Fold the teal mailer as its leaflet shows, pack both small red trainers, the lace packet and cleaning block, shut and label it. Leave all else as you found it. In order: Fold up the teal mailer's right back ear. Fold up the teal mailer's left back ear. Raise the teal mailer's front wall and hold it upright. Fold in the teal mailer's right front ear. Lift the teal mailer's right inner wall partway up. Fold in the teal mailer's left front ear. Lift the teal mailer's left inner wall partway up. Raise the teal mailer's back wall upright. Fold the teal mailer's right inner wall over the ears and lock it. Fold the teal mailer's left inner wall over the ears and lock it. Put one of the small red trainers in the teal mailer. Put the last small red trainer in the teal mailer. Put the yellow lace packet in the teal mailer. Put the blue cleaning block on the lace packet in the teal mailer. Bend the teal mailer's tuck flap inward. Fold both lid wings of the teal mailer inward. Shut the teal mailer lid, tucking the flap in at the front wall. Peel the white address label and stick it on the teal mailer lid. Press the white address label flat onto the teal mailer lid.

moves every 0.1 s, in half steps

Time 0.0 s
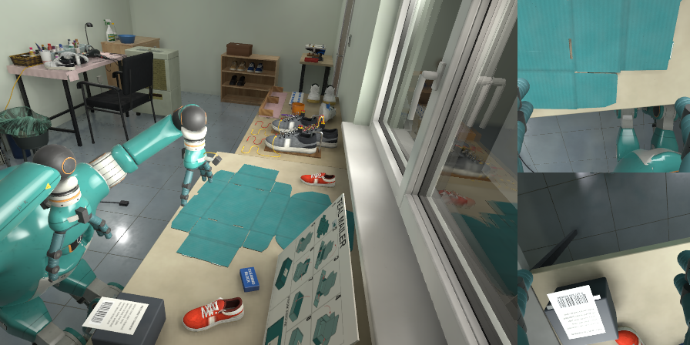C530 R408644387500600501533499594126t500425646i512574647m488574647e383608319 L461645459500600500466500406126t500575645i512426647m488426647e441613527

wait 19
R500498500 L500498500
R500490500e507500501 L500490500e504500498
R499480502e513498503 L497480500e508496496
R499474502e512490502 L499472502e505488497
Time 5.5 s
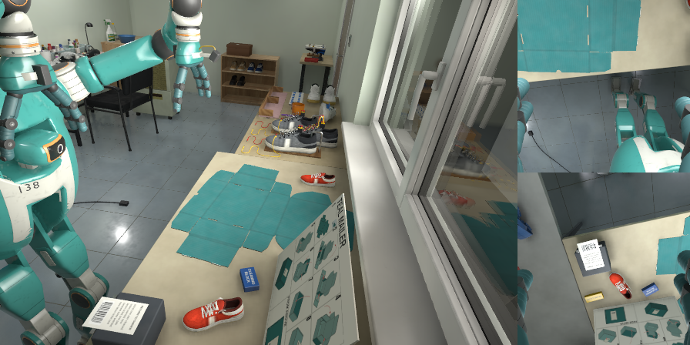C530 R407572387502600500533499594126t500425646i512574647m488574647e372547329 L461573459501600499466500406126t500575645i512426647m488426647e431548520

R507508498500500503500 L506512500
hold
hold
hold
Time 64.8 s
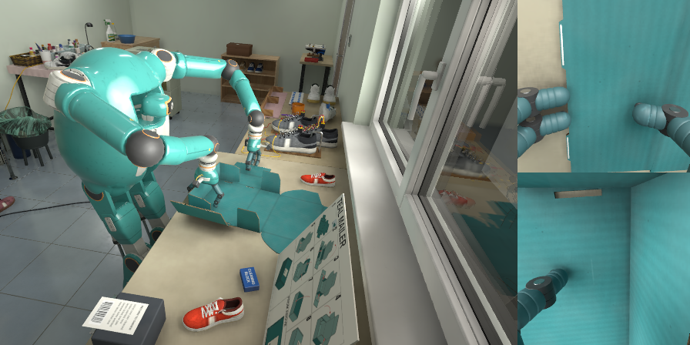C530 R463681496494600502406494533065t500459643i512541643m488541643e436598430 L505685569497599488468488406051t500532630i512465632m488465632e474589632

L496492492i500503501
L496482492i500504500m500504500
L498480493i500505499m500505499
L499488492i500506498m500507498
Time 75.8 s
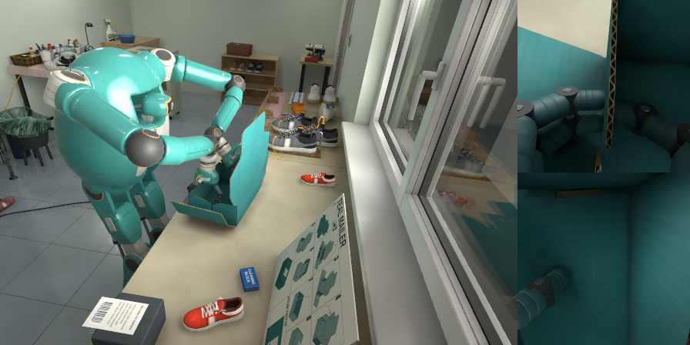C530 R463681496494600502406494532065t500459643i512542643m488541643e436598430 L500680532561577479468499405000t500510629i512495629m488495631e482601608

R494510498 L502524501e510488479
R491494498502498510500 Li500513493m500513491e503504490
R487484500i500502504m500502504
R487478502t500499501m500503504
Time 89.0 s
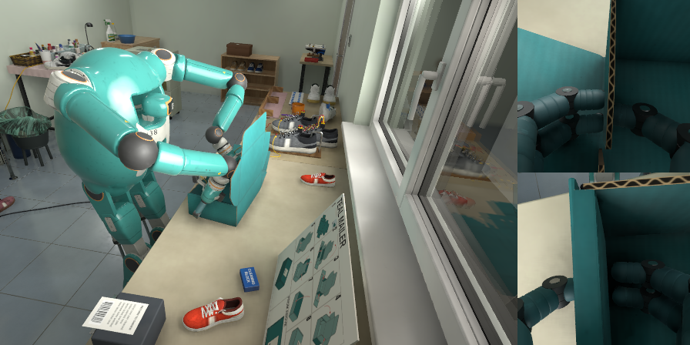C530 R461682479460590514533501594013t500485629i512514629m488514629e433597425 L500680531560578479468499405000t500509628i512494630m488495631e484597606

R498498499t500475504i500524509m500523509 L497500503503502500500t500491494i500509495m500508495
R498488499t500478513i500522516m500521516 Lt500498499i500502499m500502499
R501464498498500499500t500483515 L493486502503500503500t500501500i500499500m500499500
R504430495496498492500m500506507 L476448506504500508500t500503500i500497500m500497500
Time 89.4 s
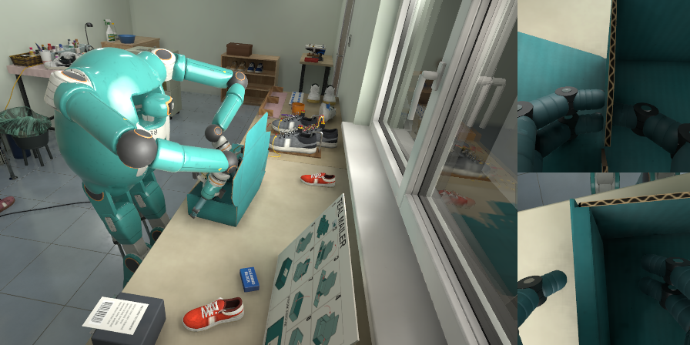C530 R461678479459590513533501594064t500459640i512540643m488539643e433595424 L499678532559578480467501406000t500511629i512494630m488494632e484596606

R511406493494498485500i500504503m500504503e491430474 L469412515504500514500t500500499i500499500m500500499e506426521
R515398494493498478500e489420475 L472398524506500518500t500501499i500498500m500499499
R521410510491500471500m500503501 L486400535507498522500t500508500i500490500m500489499
R532438543489500467500 L500410555509498526500t500513500i500488500m500484498
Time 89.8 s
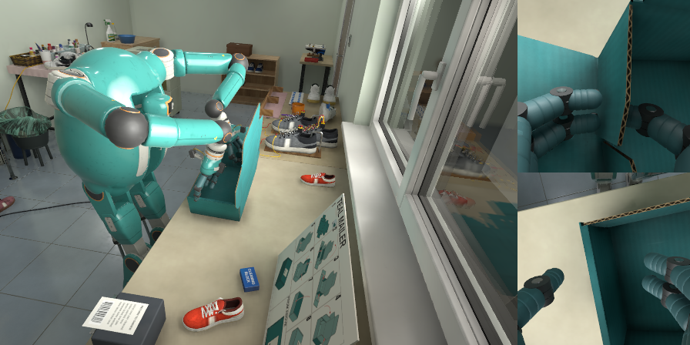C530 R465658478475597508533501595072t500455645i512544646m488543646e431579420 L494658537549585483467500406007t500514629i512491630m488490631e484578613

R538476569489500470500 L512422573511500530500t500514500m500487499
R538522576491500477500 L520438588511500533500t500507501m500495500
R528562563493500481500 L524456596510498535500t500499501
R517590535496500486500e523546541 L525478600511498536500t500495501
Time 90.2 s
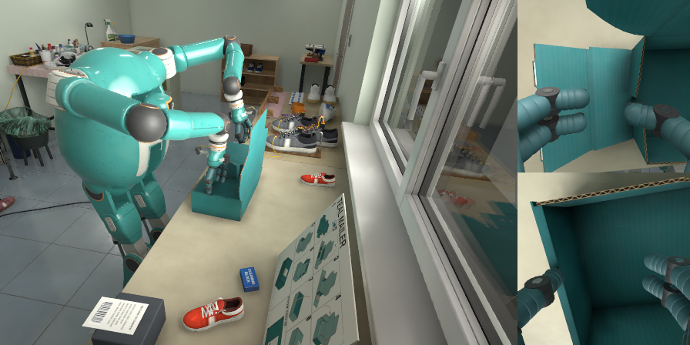C530 R473660492494600501533501595072t500455645i512544646m488544646e439580430 L497644555529595490467500406029t500525629i512481630m488479630e474562630

R507600514499500492500e512552526 L525498597509500536500m500501500
R501500498502500501500t500509502i500499500m500499500e500500497 L502502494500500500500
R503492497509500502500t500522505 L496502449497500485500
Rt500527505
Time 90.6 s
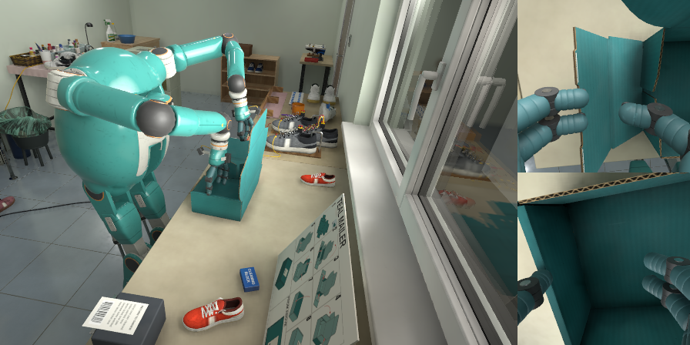C530 R474662494495600492534509594076t500450645i512544646m488544646e443580436 L498644560523597492468500405024t500521630i512480630m488480630e471561633

Rt500522502
Rt500515501
R499506502t500514500
Rt500511499
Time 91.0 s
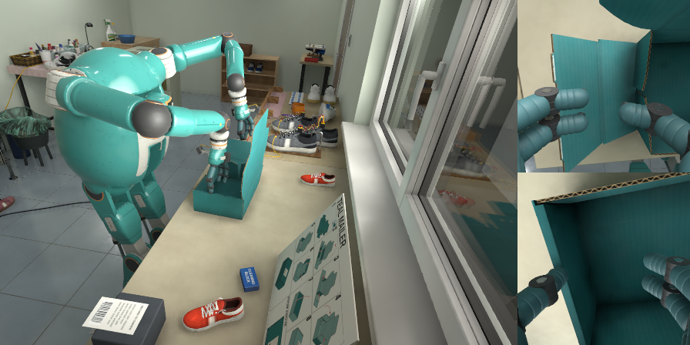C530 R474661494497600495534506594068t500459646i512543646m488543646e441579434 L498643560524597492467500405024t500521630i512480630m488480630e471560633

R500506500
R500504500t500508499
R497502500t500505499
Rt500503500
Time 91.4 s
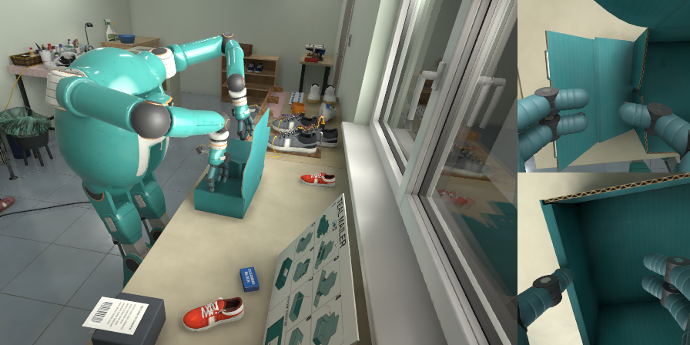C530 R474661494497600497534504594063t500464645i512543646m488543646e441579433 L498643560524597492467500405024t500521630i512480630m488480630e471560633

R498504499t500500499
Rt500498500i500501500m500501500
R504504520504492498500t500496501 L499500520500496503500
R514506551507482495500t500495501 L496498551502492507500
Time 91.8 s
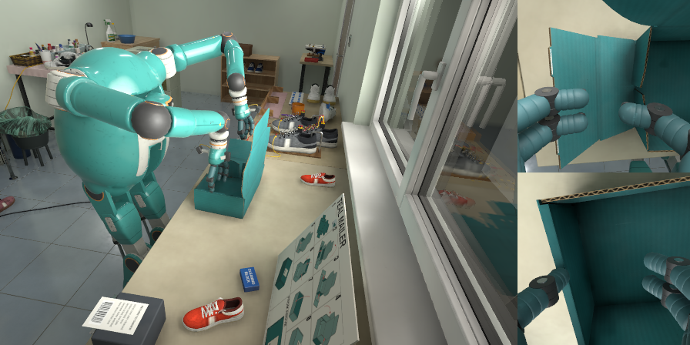C530 R474661495497600498532503595067t500460645i512544646m488544646e441579433 L498643561523597492468500405024t500521630i512480630m488480630e470560634

R518532560507482495500t500497501 L495498574504490511500
R509574542507490498500t500500501 L495504580504490514500
R502610520 L499512575500492516500
R504502498503500500500i500501500m500501500 L506500481500502497500
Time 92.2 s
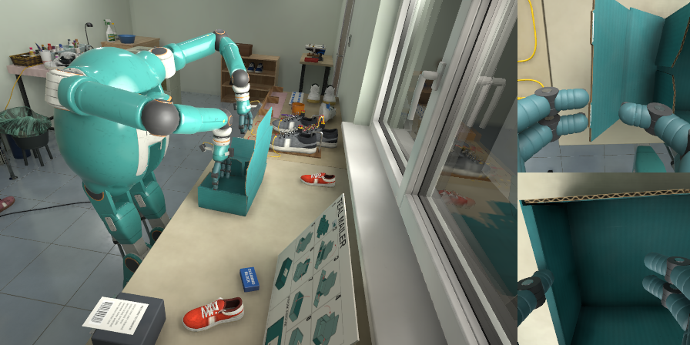C530 R477661503500600496524504597082t500445644i512544646m488544646e445581441 L497643577515599495475499403024t500521630i512480630m488480630e461559644

Rt500513502
Rt500512501
hold
Rt500508501
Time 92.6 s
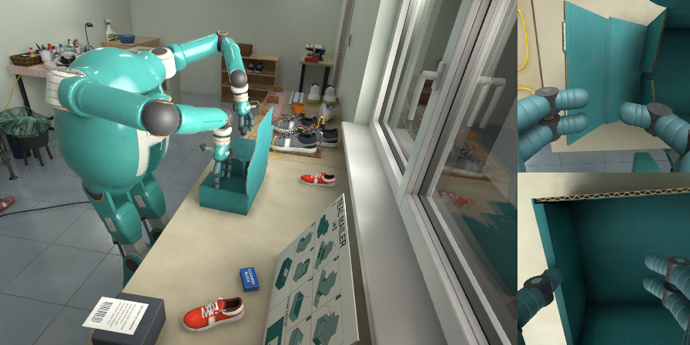C530 R477661503500600496525504597074t500453646i512545646m488545646e445580441 L497642571519598495473500404024t500521630i512480630m488480630e464559641

R500504500
hold
R500502500t500507500
R500502500
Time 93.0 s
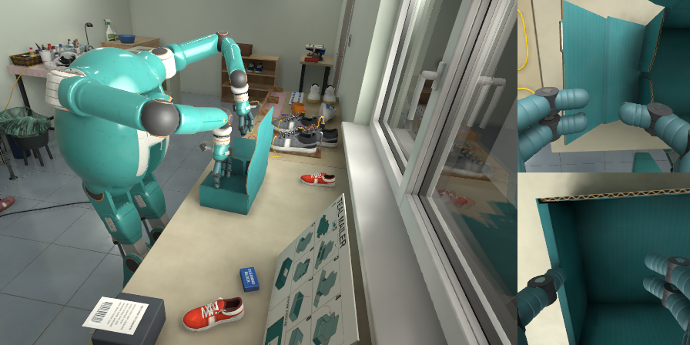C530 R477660503500600497525503597071t500457646i512545646m488545646e444580440 L498642571519598495473500404024t500521630i512480630m488480630e464559641

R500502500t500504499
hold
R498502499t500501499
Rt500499499
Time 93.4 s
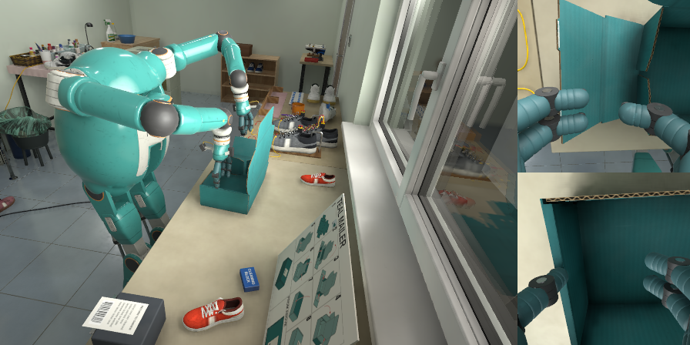C530 R477660503500600498525502597069t500459645i512545646m488545646e444580439 L498642571519598495473500404024t500521630i512480630m488480630e464559641

R500490500t500500499i500499500m500499500 L502502513500500503500
R500466500t500499500 L510502540502498504500
R502456510t500498500 L515504563500496506500
R507468529503500500500t500497500 L517508572501496508500
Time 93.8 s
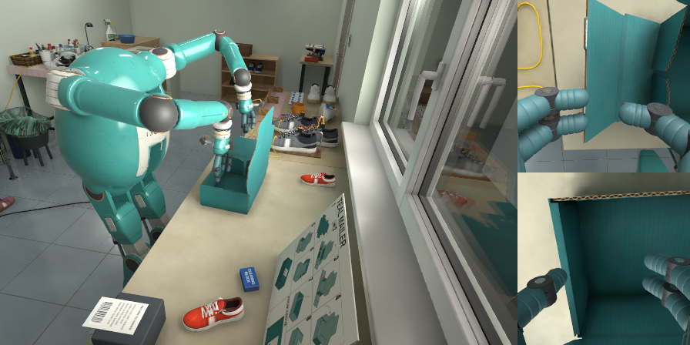C530 R478654504501600498525501597070t500457645i512544646m488544646e444577439 L500642580516599496475500403024t500521630i512480630m488480630e460559645

R513496543504500501500t500497500 L517516570498498512500
R521526547504500501500 L515522563496500515500
R519556537504500501500 L512526554493500515500
R510584522e505548531 L508530546489500517500
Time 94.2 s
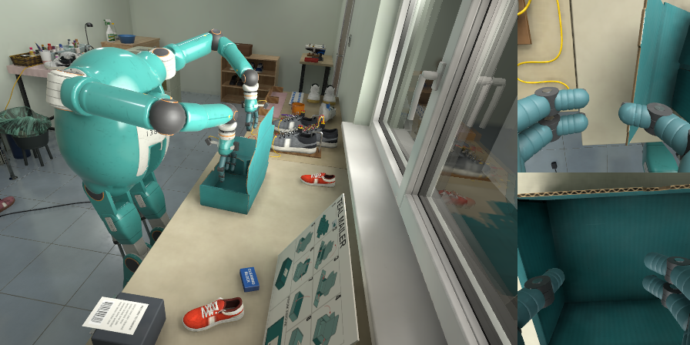C530 R481661513500600501525499597072t500455645i512544646m488544646e447582447 L503647593506599491475493403024t500521630i512480630m488480630e454559650

R502598507e499554523 L507532538483502517500
R498600499e496556517 L505530531480502517500
R498590496 L505524522486502514500
R500568497 L502512510
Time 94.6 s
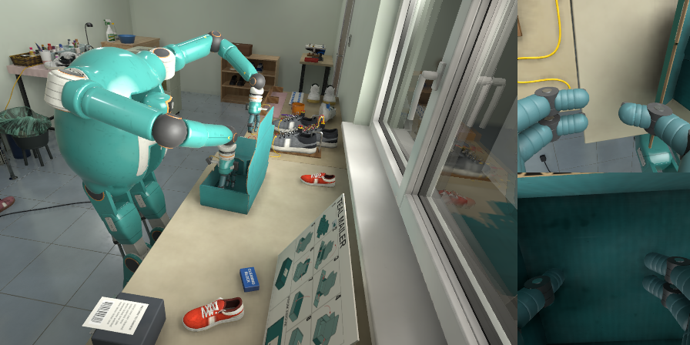C530 R481681513500600501525499597072t500455645i512544646m488544646e446593451 L504653598495598480476479405024t500521630i512480630m488480630e453562651

R501542498 L500504503499500502500
R498522499
Rt500501501m500502501
Ri500502501 L504502498
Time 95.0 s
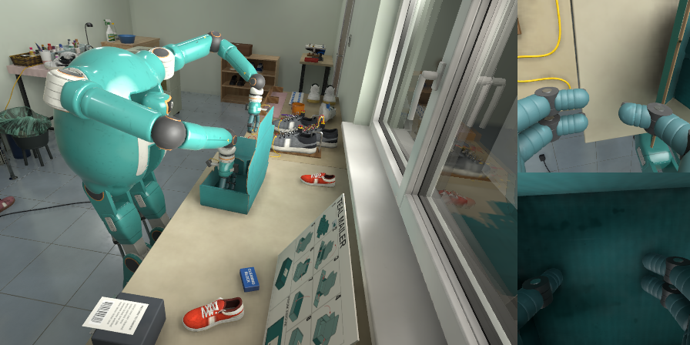C530 R481682513501600502525498597072t500453645i512542646m488542646e446595452 L503653599495598480476479405024t500521630i512480630m488480630e454562651

R498522496t500502501
Rm500503501
Rt500503501i500503501
Rm500504501 L503496500
Rt500503502i500503502 L503494500
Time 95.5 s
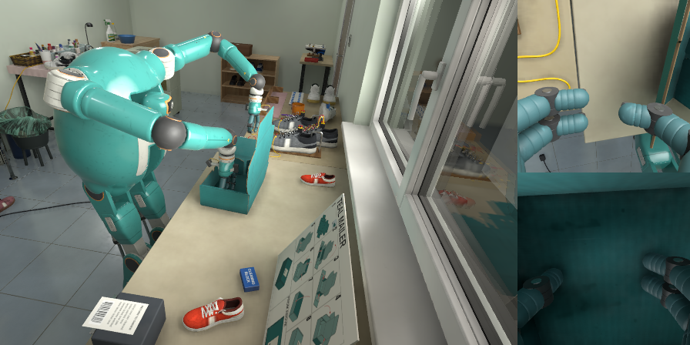C530 R481682513500600502525498597072t500454645i512543646m488543646e446595452 L503653599495598480476479405024t500521630i512480630m488480630e454562651

Rm500504502
Ri500503501
Rt500503501i500503501m500504501
Ri500504501 L504504498
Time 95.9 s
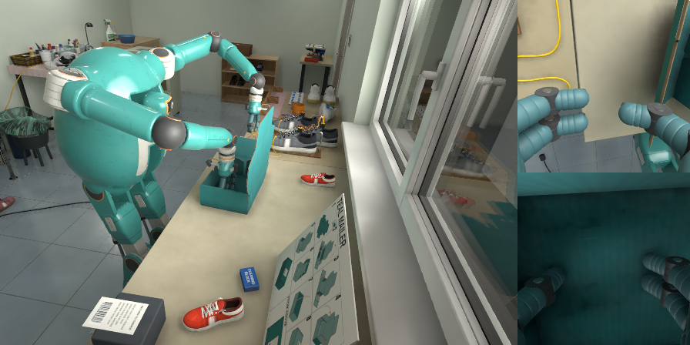C530 R481681513500600501525499597071t500455646i512543647m488543647e446595452 L503652598495598480476479405024t500521630i512480630m488480630e453562651

L504526493
Rt500503500m500505501 L503552487e523512485
L503570484497500500500
L503576481494500500500
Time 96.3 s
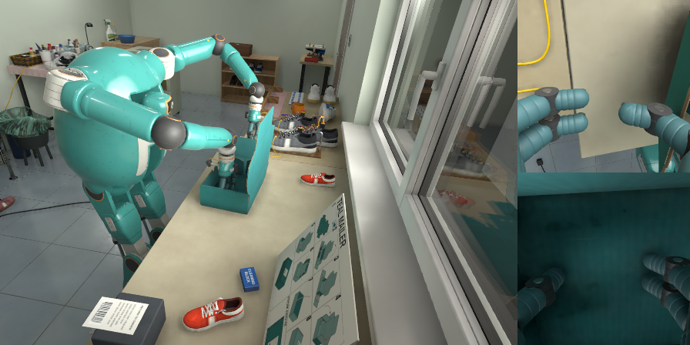C530 R481681513501600502525498597071t500455646i512544647m488543647e446595451 L503664596494598479476478406024t500521630i512480630m488480630e458565648

L493568462489500504500
Ri500504500m500505500 L486548439483500504500
L485506422475500505500
L480468415469500508500
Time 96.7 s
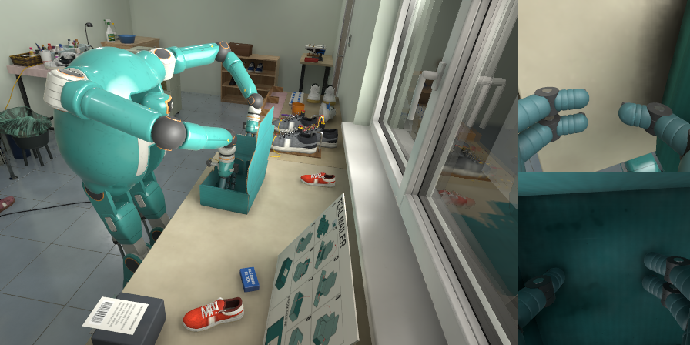C530 R481682513500600502525498597072t500455646i512544647m488544647e446595451 L500670582490593465477463410024t500521630i512480630m488480630e462571645

L480454412467500508500
Rt500502500 L480460409464500509500
L480474407464500509500t500500499
L478486408467500508500e517524486
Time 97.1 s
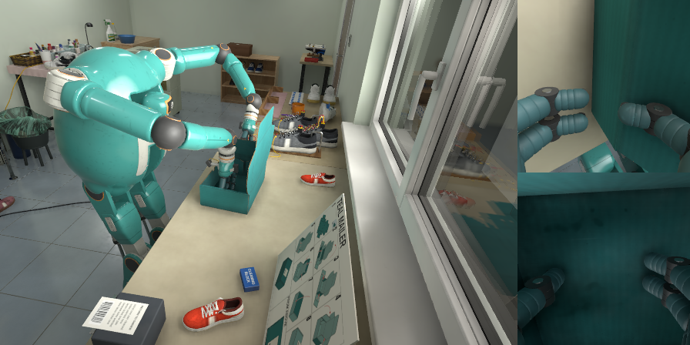C530 R481682513501600502525498597072t500455645i512544646m488544646e446595451 L495662564486582445480443420023t500520630i512480630m488480630e463574645

L482500422479502506500
L488510443494500500500t500501500
Rt500502501 L494512466513500498500
Ri500504501 L499510483528500492500t500503502
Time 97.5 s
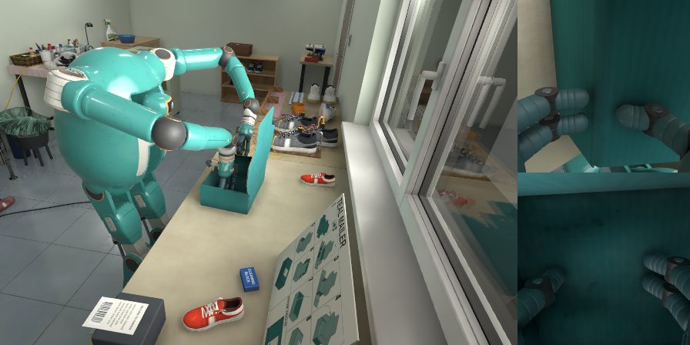C530 R481682513501600502525498597072t500455645i512544646m488544646e446595451 L492663552485580443480441422021t500518626i512480630m488480630e468576640

L502512491536500489500t500504504
L506514492537498484500t500505505
L515518494535498480500t500506505
Rm500505501 L524520494531498476500t500507506
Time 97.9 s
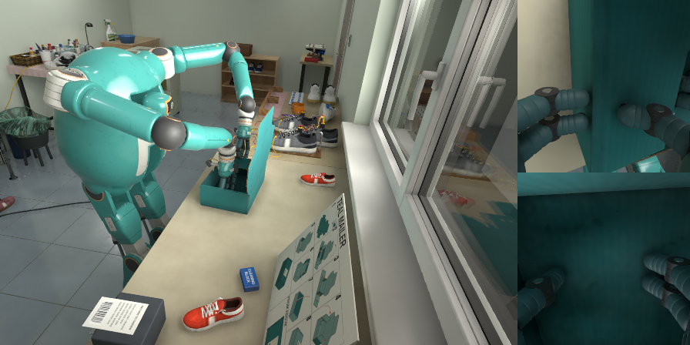C530 R481682513501600502525498597072t500455645i512544646m488544646e446595451 L493664551494592461475461411023t500520627i512480630m488480630e474569631

L525522495524498475500e525484455
Rm500505501 L523520498517496477500t500503504
Rt500501501 L521520500512496479500
Rm500505501 L523520501511496481500t500499501
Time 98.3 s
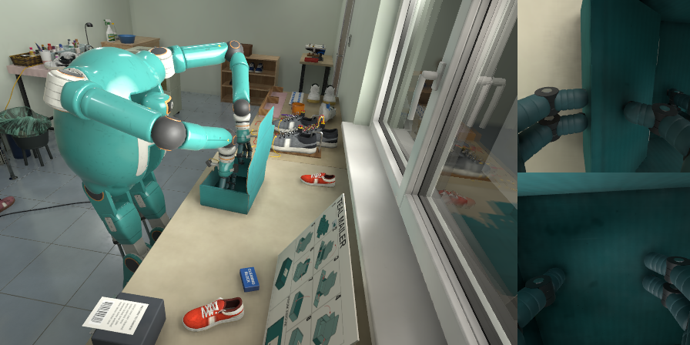C530 R481682513501600502525498597072t500455646i512544647m488544647e446595451 L497668549511596474472478407029t500526632i512480630m488480630e478567624

L527526499515496476500t500498500i500500501
L534532497516494469500t500496499
L537536497516492466500
L538536498516490466500t500495497i500502499m500501500
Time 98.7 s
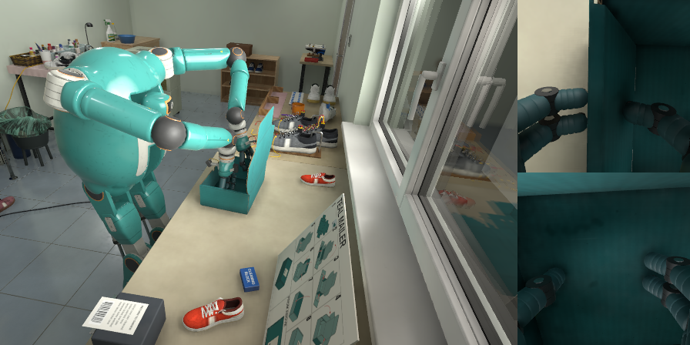C530 R481682513501600501525498597072t500455646i512544647m488544647e446595451 L503674548532594484472493404027t500524632i512480631m488480630e482573618

L538534498517490467500t500494496i500503498m500502499
L535528496515490470500t500497498i500500499m500501500
L523516498508492481500t500498499i500499500
L510510503i500498501m500499501
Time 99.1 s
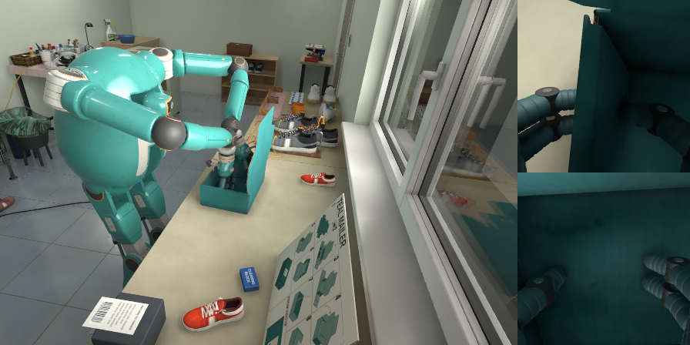C530 R481682513501600501525498597072t500456646i512544647m488544647e446595451 L508678547548588494478505403025t500523629i512481630m488481630e484581610

hold
Rt500500499 L506506505501500498500t500497500
Rt500500499 Lt500499500i500503500m500503500
Rt500499500m500506500 Li500505500m500505500
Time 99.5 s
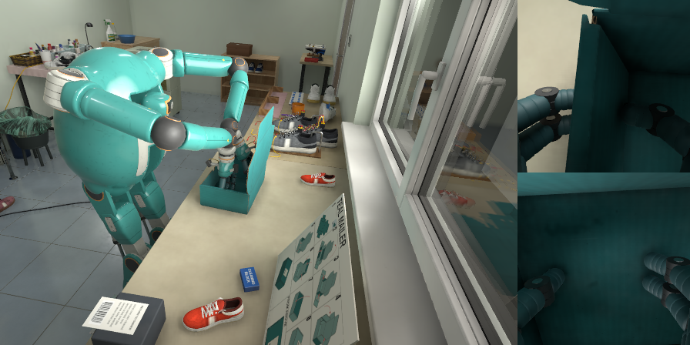C530 R481682513501600502525498597072t500455645i512544647m488544647e446595451 L508679547549587494478506403025t500522629i512481631m488481631e484582610

Rt500500501 L505504507m500505500
Lt500496499i500501499m500502499
Rm500505500 Lt500489495i500505496m500505496
Lt500482491i500510494m500510493
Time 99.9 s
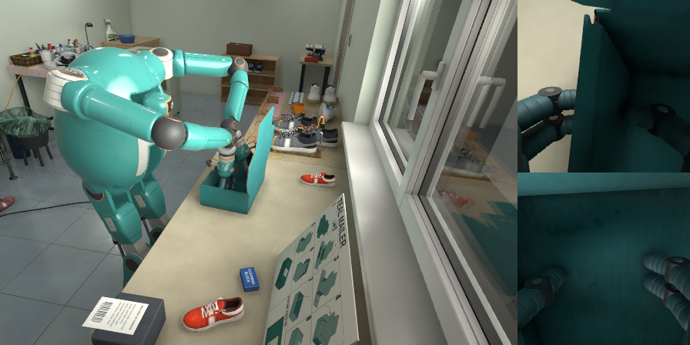C530 R481682513500600502525498597073t500455645i512544646m488546646e446595451 L508679547549587494478506403023t500523629i512483630m488483630e484582610

L505504504499500502500t500481490i500512494m500512493
Rm500502500 L505504507489506504500t500481490i500513494m500513493
L505504510478514507500m500513494e484490550
L504504508471518509500t500484491i500512495m500512495e478490560
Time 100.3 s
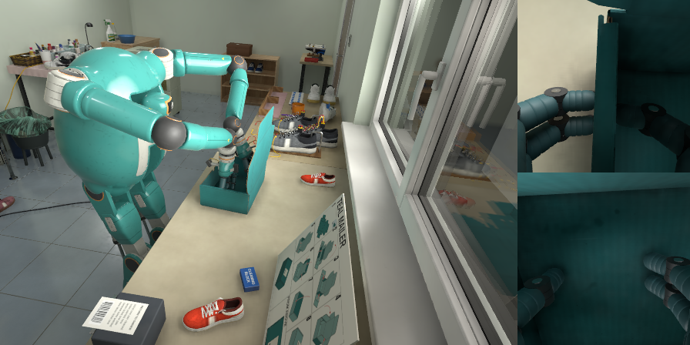C530 R481682513500600502525498597073t500454645i512543646m488546646e446595451 L509679548545587481472494404009t500515627i512488627m488488627e483581615

Ri500505501m500501501 L502502504469518508500t500486492i500510497m500510497e475494557
Rt500501501 L500500500480512504500t500488493m500509497
Rm500501501 L498500499493506502500t500488493i500509498m500510498
Rm500500501 Lm500510497
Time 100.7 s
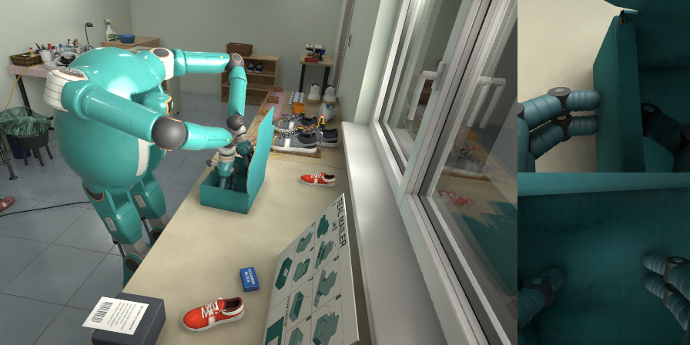C530 R481682513501600502525498597073t500454645i512543647m488546647e446595451 L509679548541586469466483408006t500512628i512490628m488490628e479580623

Ri500506501 Lt500487491i500510496m500511496
Lt500486490i500511495
L500504497508496499500
Rt500502501i500507500m500499500 L500504497520490496500
L500502497526486494500
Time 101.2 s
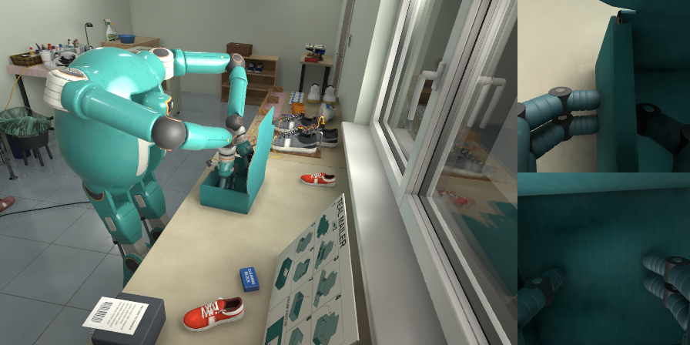C530 R481682513501600502525498597073t500454646i512543647m488546647e446595451 L509679548543587476469489406005t500512628i512490629m488490629e481580620

L500504497526486494500
Rm500498500 L498510499517492496500
L500516500
Ri500507501 L500524500
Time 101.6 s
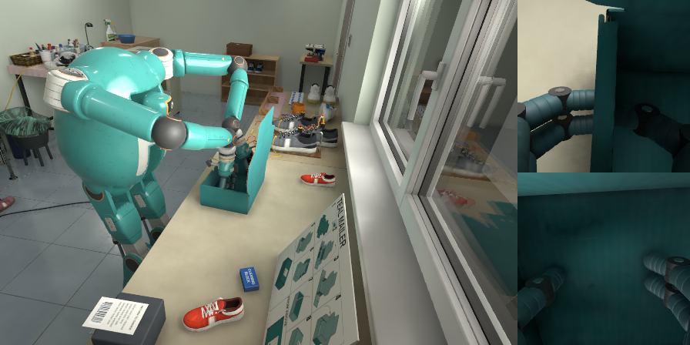C530 R481682513501600501525499597073t500455646i512544646m488546646e446595452 L509679548548587489475502403004t500511627i512490629m488490629e483581613

Rm500497501 L499530502t500490494i500509496m500509496
Rt500502500 L499530502t500496498i500504499m500504499
Rm500496501 L499528502t500501501i500500501m500500501
Lt500502501i500499500m500499500
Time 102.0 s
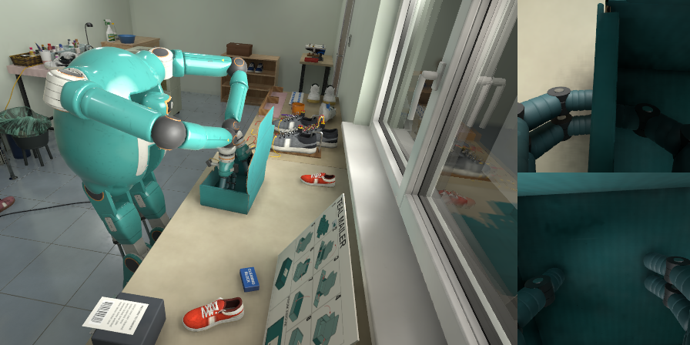C530 R481682513501600501525498597073t500455646i512544646m488546647e446595452 L508681548548587489475502403005t500511626i512489629m488489629e483582612

Rm500495500 Lt500504501i500497500m500497500
Li500498500m500498500
hold
Rm500495500
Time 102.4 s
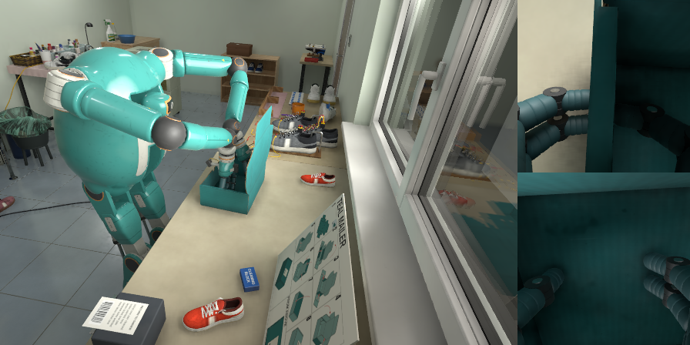C530 R481682513501600502525498597073t500454645i512543646m488545646e446595451 L508682548546588489474501403012t500515627i512486629m488486630e484582612

Ri500508501
L503520503
Rm500496501 L503526503
Rt500503501 L502526504
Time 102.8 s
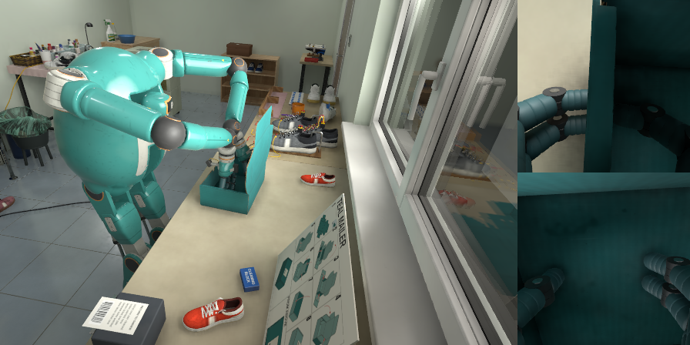C530 R481682513501600502525498597072t500455645i512544647m488543647e446595451 L508682548545588489474501403012t500515627i512486629m488486630e484582612

hold
hold
Ri500508500m500497500 L502510501500500497500t500503500i500497500m500497500
L500496500500500500500t500508501i500491500m500491500
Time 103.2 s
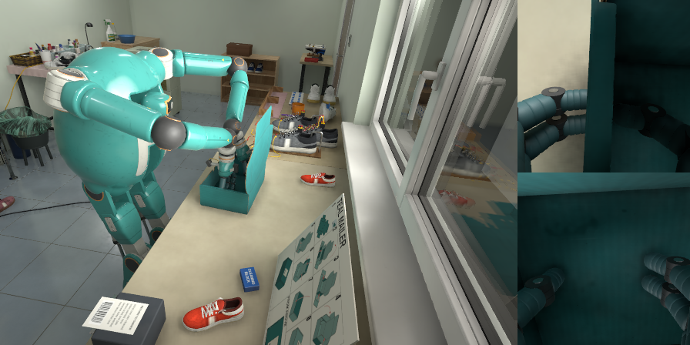C530 R481682513500600502525498597072t500455646i512544647m488543647e446595451 L507682548543590489474501403015t500516627i512484629m488484630e484582612

L501484498t500508502i500490501m500490501
L501468498500500497500t500506502i500494501m500494501e499474502
Rt500503500m500498500 L493442502502498510500
R498518499 L482418506505496525500
